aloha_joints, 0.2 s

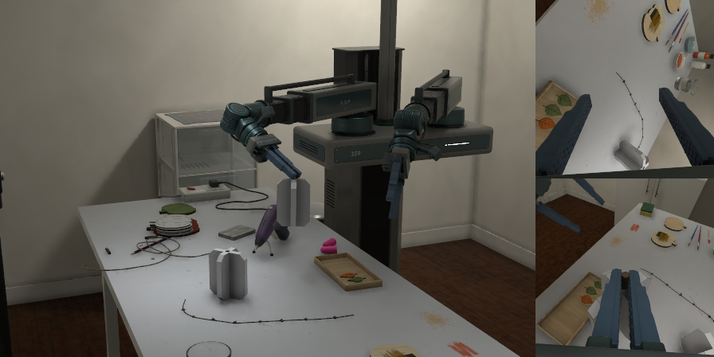R joints 64 57 57 62 -89 89, 467 -544 1013, 80 37 -47, 43 -90 2, 8. L joints -42 128 88 0 -46 -86, 627 -360 955, 51 -47 -72, 57 -43 70, 80. Torso joints 637. Camera 2071 -1219 1446, -91 34 -25, 35 93 -1
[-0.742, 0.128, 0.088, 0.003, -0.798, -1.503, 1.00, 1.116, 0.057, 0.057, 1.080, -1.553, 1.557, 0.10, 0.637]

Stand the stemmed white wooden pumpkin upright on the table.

[-0.742, 0.128, 0.088, 0.003, -0.798, -1.503, 1.00, 1.116, 0.057, 0.056, 1.081, -1.548, 1.583, 0.00, 0.637]
